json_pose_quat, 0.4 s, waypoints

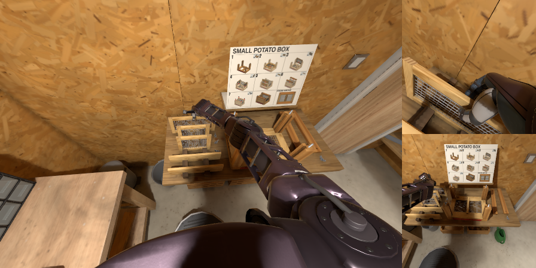R 673 -78 150, 3 21 -98, 99 -12 0, 29, tips 13 22 104, 17 62 105, 3 64 105, -10 66 102, -23 68 92. Base. Head -11 54. Camera 123 -17 753, 57 -11 -81, -20 -98 0
{"arm": {"position": [0.673, -0.078, 0.150], "rotation": [0.069, -0.744, -0.660, -0.078], "gripper": 0.029, "thumb": [0.013, 0.022, 0.104], "index": [0.017, 0.062, 0.105], "middle": [0.003, 0.064, 0.105], "ring": [-0.010, 0.066, 0.102], "little": [-0.023, 0.068, 0.092]}, "base": [0.000, 0.000, 0.000], "head": [-0.199, 0.950]}

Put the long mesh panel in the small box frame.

{"arm": {"position": [0.673, -0.077, 0.150], "gripper": 0.028, "thumb": [0.013, 0.020, 0.104], "index": [0.018, 0.059, 0.105], "middle": [0.003, 0.060, 0.105], "ring": [-0.010, 0.061, 0.102], "little": [-0.023, 0.064, 0.092]}}
